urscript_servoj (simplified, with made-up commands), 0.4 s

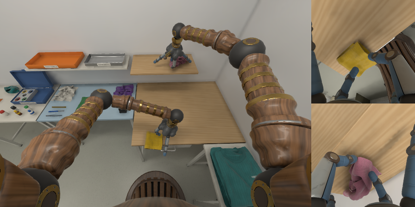R joints 18 96 -104 54 93 -68 35, 965 -140 1177, 28 1 -96, 96 2 28, 52, tips 0 -36 179, 145 0 158, 0 36 179, -146 0 158. L joints 11 66 -110 103 -117 89 8, 462 -62 886, 0 21 -98, -2 -98 -21, 43, tips 0 32 179, 146 0 157, 0 -31 179, -146 0 157. Torso joints 492. Base. Head 0 52. Camera 115 -1 1729, 61 0 -79, 0 -100 0
right: servoj([0.3131, 1.6672, -1.8190, 0.9424, 1.6295, -1.1878, 0.6188])
right: rq_move(188)
right: set_thumb([0.000, -0.036, 0.179])
right: set_index([0.145, 0.000, 0.158])
right: set_middle([0.000, 0.036, 0.179])
right: set_ring([-0.146, 0.000, 0.158])
left: servoj([0.1888, 1.1578, -1.9279, 1.7933, -2.0401, 1.5526, 0.1437])
left: rq_move(198)
left: set_thumb([0.000, 0.032, 0.179])
left: set_index([0.146, 0.000, 0.157])
left: set_middle([0.000, -0.031, 0.179])
left: set_ring([-0.146, 0.000, 0.157])
set_torso([0.492])
set_base([0.000, 0.000, 0.0000])
set_head([-0.0008, 0.9090])

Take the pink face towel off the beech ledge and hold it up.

right: servoj([0.3112, 1.6644, -1.8189, 0.9391, 1.6283, -1.1871, 0.6178])
right: set_index([0.146, 0.000, 0.158])
right: set_middle([0.000, 0.035, 0.179])
left: set_thumb([0.000, 0.031, 0.179])
set_head([0.0003, 0.9090])
